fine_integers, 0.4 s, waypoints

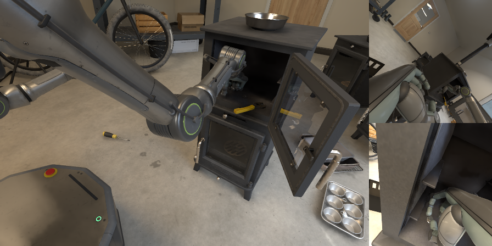R 812 -265 507, 9 21 -97, 100 -2 9, 0, tips 11 43 128, 31 65 129, 8 53 83, -12 50 73, -26 48 67. L 581 72 602, 0 -100 0, -100 0 1, 19, tips 20 -30 128, 20 -82 130, 7 -51 88, -12 -48 78, -26 -47 71. Camera 56 -580 921, 66 46 -59, 59 -81 3
81162,-26515,50682,-21604,-21396,-3196,0,1139,4317,12772,3126,6492,12939,806,5329,8318,-1164,4989,7344,-2601,4839,6663,58052,7196,60212,12135,-12052,12044,1922,2018,-2965,12805,2025,-8195,12952,748,-5139,8811,-1180,-4775,7847,-2574,-4675,7067

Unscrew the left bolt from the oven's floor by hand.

81241,-26535,50647,-21597,-21405,-3200,829,2078,3625,12732,2231,7241,12998,802,5331,8244,-1165,4986,7353,-2540,4847,6588,58060,7194,60231,12134,-12055,12046,1960,2004,-2958,12805,1993,-8178,12933,749,-5139,8786,-1188,-4753,7774,-2552,-4662,6993
